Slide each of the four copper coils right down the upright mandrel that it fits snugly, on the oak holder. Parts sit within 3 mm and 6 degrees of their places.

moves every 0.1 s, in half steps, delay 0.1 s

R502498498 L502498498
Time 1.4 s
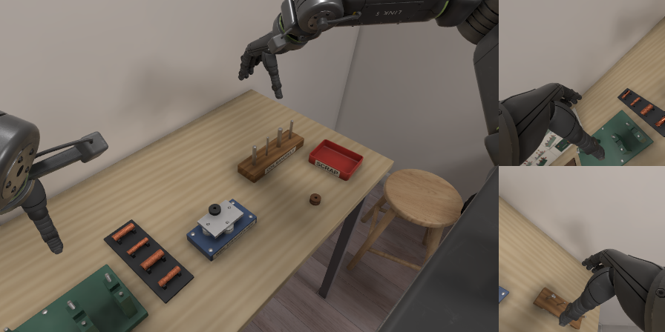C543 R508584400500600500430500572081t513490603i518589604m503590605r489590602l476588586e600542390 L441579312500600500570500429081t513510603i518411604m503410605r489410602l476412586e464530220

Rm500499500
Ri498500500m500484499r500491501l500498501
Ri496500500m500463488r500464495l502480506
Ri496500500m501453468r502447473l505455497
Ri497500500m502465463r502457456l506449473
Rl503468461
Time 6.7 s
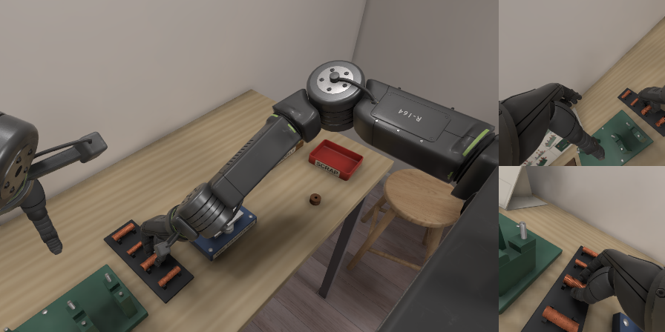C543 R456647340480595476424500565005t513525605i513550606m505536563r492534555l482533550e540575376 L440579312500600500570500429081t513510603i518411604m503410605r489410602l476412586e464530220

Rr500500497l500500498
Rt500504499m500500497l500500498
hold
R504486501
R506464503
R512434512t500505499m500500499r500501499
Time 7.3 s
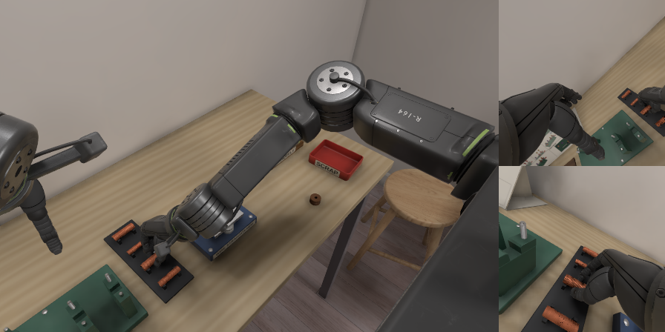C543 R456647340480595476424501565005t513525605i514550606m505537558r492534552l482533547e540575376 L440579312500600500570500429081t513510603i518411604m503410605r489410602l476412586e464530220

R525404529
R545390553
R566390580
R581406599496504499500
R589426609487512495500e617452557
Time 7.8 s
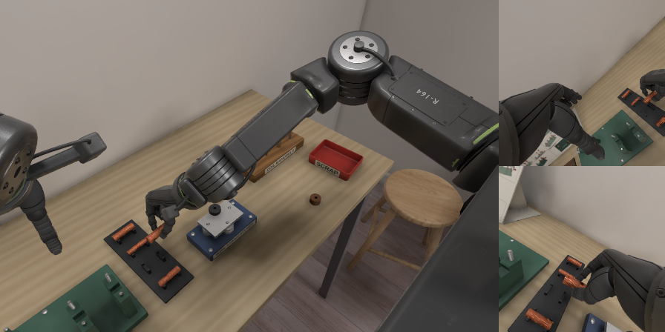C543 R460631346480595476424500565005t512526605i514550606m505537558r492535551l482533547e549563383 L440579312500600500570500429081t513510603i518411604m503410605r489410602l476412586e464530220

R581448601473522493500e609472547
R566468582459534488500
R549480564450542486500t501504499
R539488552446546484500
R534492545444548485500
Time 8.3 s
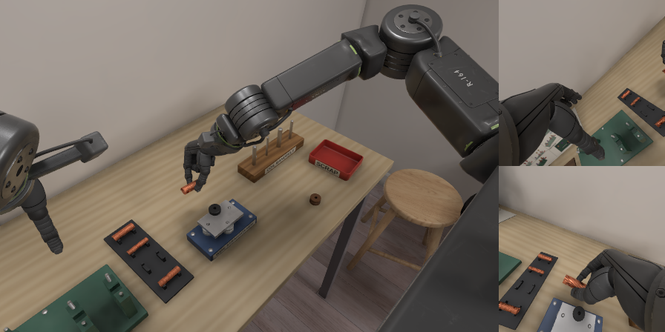C543 R477618366479590461436517575005t512526605i514550606m505537558r492535551l482533547e570558392 L441579312500600500570500429081t513510603i518411604m503410605r489410602l476412586e464530220

R535494543444548485500
R535494541442548485500
R535494543444548485500
R535496543444548485500
R537496542444548485500
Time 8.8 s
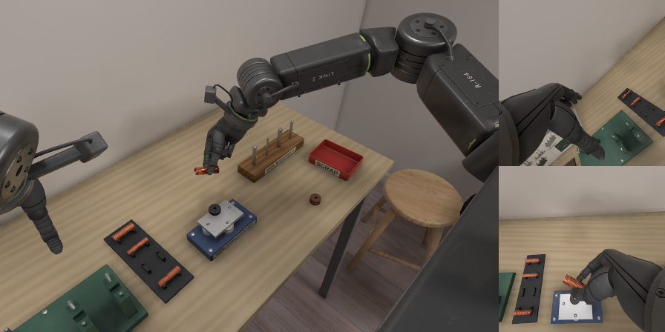C543 R482617374472574439463551578005t513525605i514550606m505537558r492535551l482533547e579562396 L441579312500600500570500429081t513510603i518411604m503410605r489410602l476412586e464530219

R537498540444546485500
R537498540444546485500t502505499
R535498539444546485500e533520506
R535500539444548485500
R536500537444548485500
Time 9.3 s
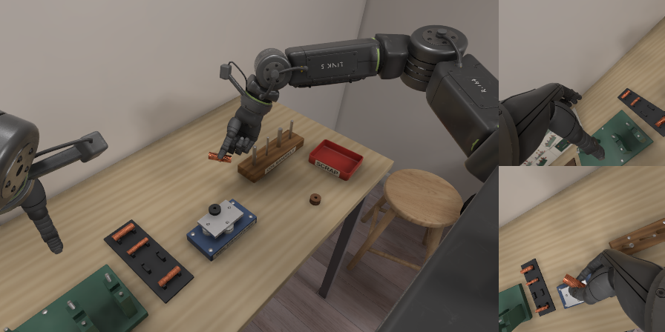C543 R489615383453547426497583555005t514526605i514550606m505537558r492535551l482533547e587568398 L441579312500600500570500429081t513510603i518411604m503410605r489410602l476412586e464530219

R538502538444548485500
R538500536444548485500
R536500535442548485500
R536500535444546485500
R536502535444546485500t499504499
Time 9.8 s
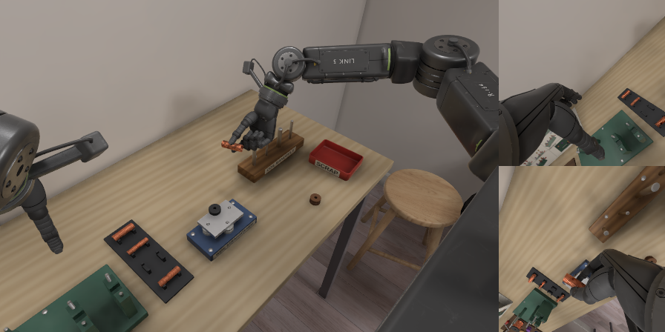C543 R496615391431524432519597515005t514526605i513550606m505537558r492535551l482533547e595572398 L441579312500600500570500429081t513510603i518411604m503410605r489410602l476412586e464530220

R536502533444546485500
R534502533444548485500
R534500533444548485500
R534500533444548485500
R535500531444548485500
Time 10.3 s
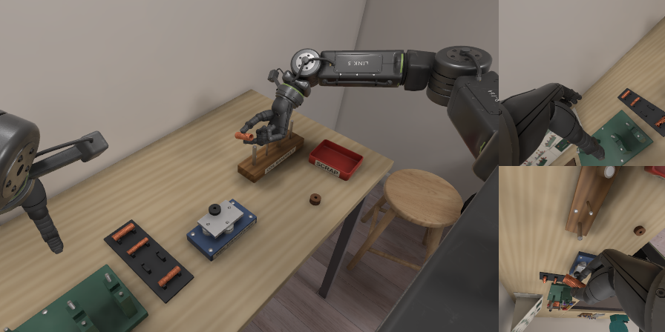C543 R502615399413508452526591468005t513526605i513550606m505537558r492535551l482533547e603577398 L441579312500600500570500429081t513510603i518411604m503410605r489410602l476412586e464530220

R535502531444548485500e540506493
R535500531444548485500
R534502533444546485500
R532500533444546485500
R533502531444548485500
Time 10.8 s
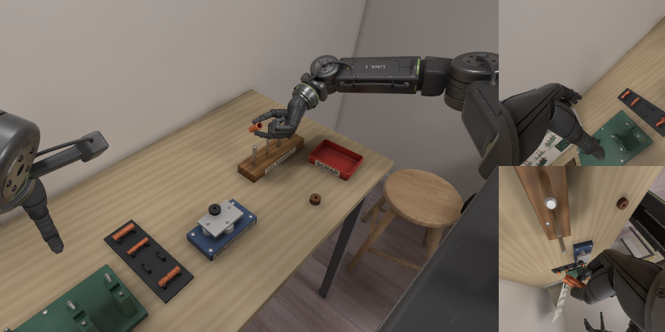C543 R509615407402505482516567428005t513526605i513550606m505537558r492535551l482533547e612578397 L441579312500600500570500429081t513510603i518411604m503410605r489410602l476412586e464530220

R531500530444548485500
R531500530444548485500
R530502532443548487500
R532502533443548487500
R535506539446546486500
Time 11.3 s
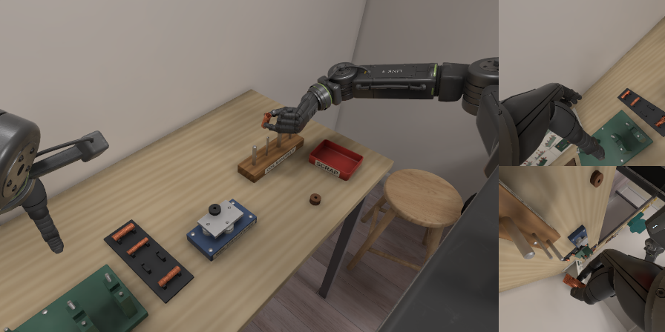C543 R515616415402515513492532405005t513526605i514550606m505537558r492535551l482533547e620580394 L441579312500600500570500429081t513510603i518411604m503410605r489410602l476412586e464530220

R542510549448544486500
R541520551459536490500
R536530544475522493500
R527530530
R513520515496504499500
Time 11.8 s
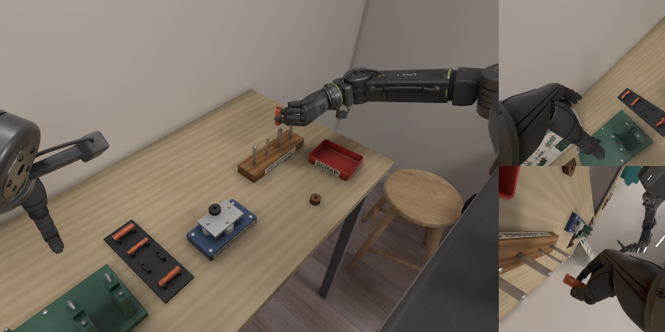C543 R522619424410529531468503405005t513526605i514550606m505537558r492535551l482533547e626580392 L441579312500600500570500429081t513510603i518411604m503410605r489410602l476412586e464530220

hold
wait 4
R501498496
hold
hold
hold
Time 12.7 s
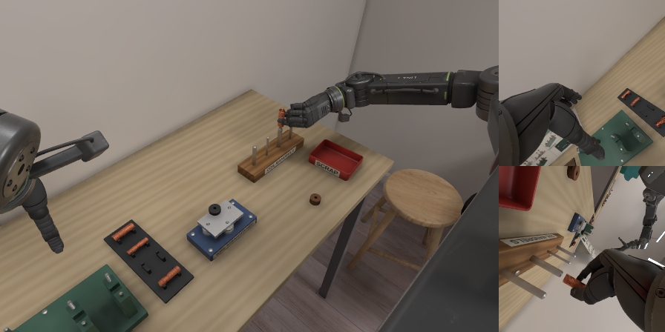C543 R524623427411531533465500406005t513526605i514550606m505537558r492535551l482533547e625581392 L441579312500600500570500429081t513510603i518411604m503410605r489410602l476412586e464530220

R499500496
R499502494
R499506494
R501508496t501505499i500496499
R501512496
R500514498
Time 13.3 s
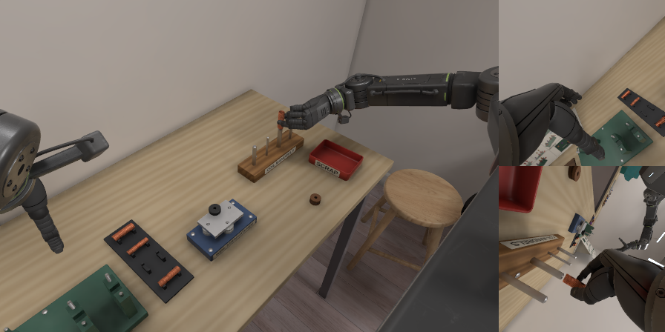C543 R524623426411531533465500406005t513526605i513550606m505537558r492535551l482533547e625582392 L441579312500600500570500429081t513510603i518411604m503410605r489410602l476412586e464530220

R500516498498500498500
R500520498499500496500
R500522498496500489500
R500526498493500482500
R498530498492500476500
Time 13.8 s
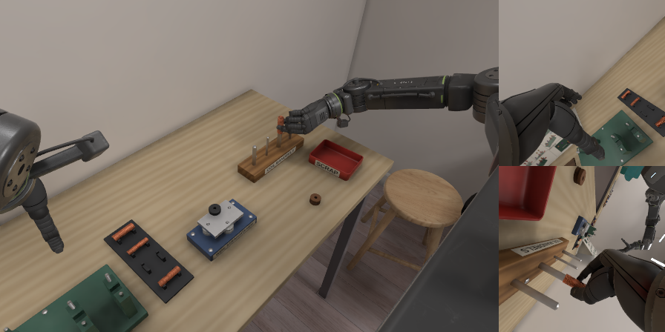C543 R524628426412535533465500406005t513526605i513551606m505537558r492535551l482533547e624582392 L441579312500600500570500429081t513510603i518411604m503410605r489410602l476412586e464530220

R498534498489500471500e473486511
R498534498490500469500
R498534500490500469500
R498530498491500472500
R498524498492500478500
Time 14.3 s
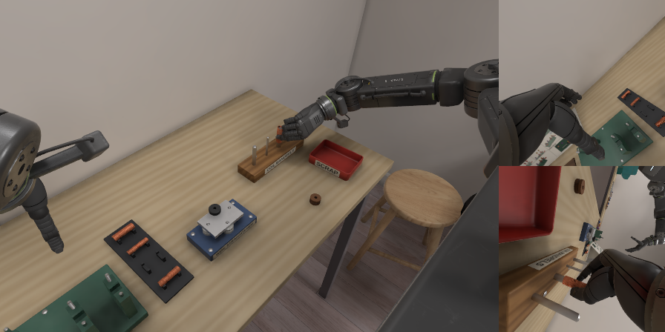C543 R524636426421553529465500406005t513526605i513550606m505537558r492535551l482533547e619580394 L441579312500600500570500429081t513510603i518411604m503410605r489410602l476412586e464530220

R500516498495500485500
R500510498
R500506498499500496500
hold
hold
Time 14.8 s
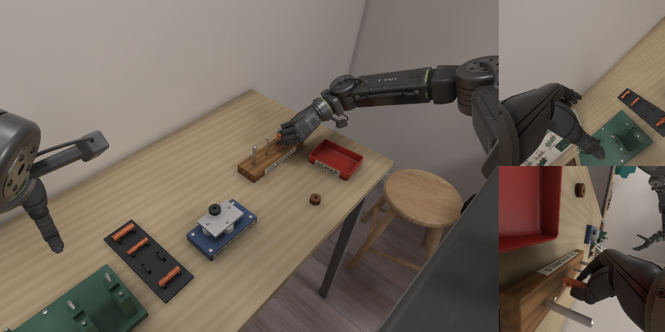C543 R524639426426561527465500406005t513526605i513550606m505537558r492535551l482533547e616580395 L441579312500600500570500429081t513510603i518411604m503410605r489410602l476412586e464530220

hold
Rt500503499i501497499
R503498496t500501500i500499500
Rt500499500i500501500
Rt500499500
Rt500498500i499502500
R505496497t500498500i499503500
R514482492t500495500i499507500m500500501r500500501l500500501
R524464482t500497500m500500502r500500502
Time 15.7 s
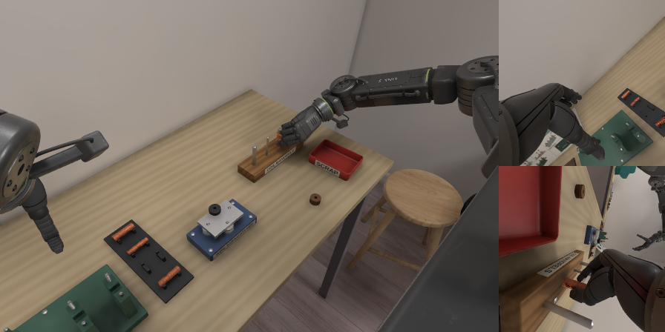C543 R524639426426561527465500406009t513523605i513552606m505537558r492535551l482533547e616580395 L441579312500600500570500429081t513510603i518411604m503410605r489410602l476412586e464530220

R516434460494504499500m500499503
R497414440488512498500r500500502l500500501
R466416422472524495500t500501500m500500502l500500501
R439432415458536494500t500503499i501498499r500500502l500500501
R421454414449544492500m500501501l501500501
